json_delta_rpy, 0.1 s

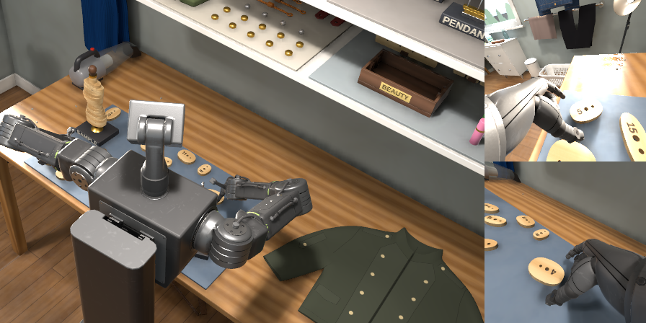R 539 62 66, -6 40 -91, 99 15 0, 51, tips 13 -4 104, 13 83 105, 5 37 62, -9 33 55, -18 32 50. L 330 661 66, 44 24 -86, 48 -88 0, 45, tips 13 1 105, 13 -78 105, 5 -36 62, -8 -34 55, -18 -33 50. Base. Camera -721 -552 1596, 66 29 -70, 50 -86 11

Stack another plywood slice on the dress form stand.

{"right": {"position": {"x": 2.5, "y": 8.3, "z": -5.7}}}
